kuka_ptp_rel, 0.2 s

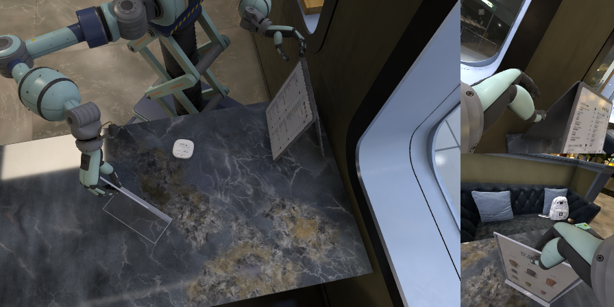R joints 82 121 -75 120 -114 70 -86, 325 -648 1040, 39 12 -91, 16 -99 -6, 0, tips 16 39 124, 22 54 125, 4 52 125, -13 51 120. L joints 17 35 -55 138 -44 -72 129, 480 81 967, 77 -57 -29, -64 -70 -33, 34, tips 15 -22 124, 21 -71 125, 4 -71 125, -12 -72 122. Torso joints 370. Camera 770 -749 1998, -23 34 -91, 83 56 0

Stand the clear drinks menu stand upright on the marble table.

R: PTP_REL {A1 -0.52, A2 -3.14, A3 2.85, A4 -0.14, A5 1.38, A6 1.65, A7 -1.18}
L: PTP_REL {A1 0.12, A2 -0.14, A3 -0.01, A4 -0.20, A5 0.11, A6 0.02, A7 -0.07}
L: GRIP(34.0)
